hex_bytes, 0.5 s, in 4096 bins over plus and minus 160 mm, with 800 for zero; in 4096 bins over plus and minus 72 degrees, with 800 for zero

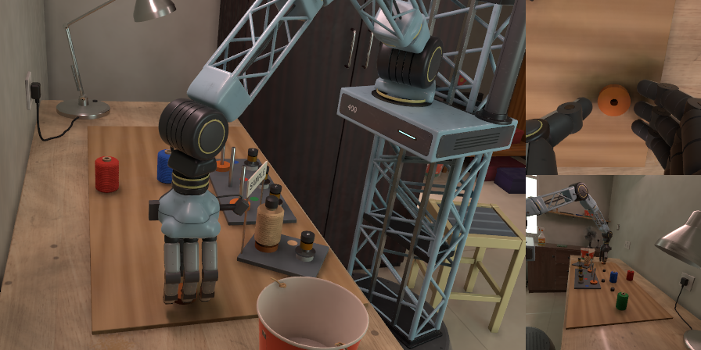R -76 577 811, 0 100 -2, 26 -2 -97, 54, tips 0 -40 175, 30 38 178, 0 38 178, -30 38 178. Camera 623, 4 41 91, 99 -11 0

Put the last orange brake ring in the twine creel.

7FE800895800800800B458008527FF8007B08008007BD8008007B5800
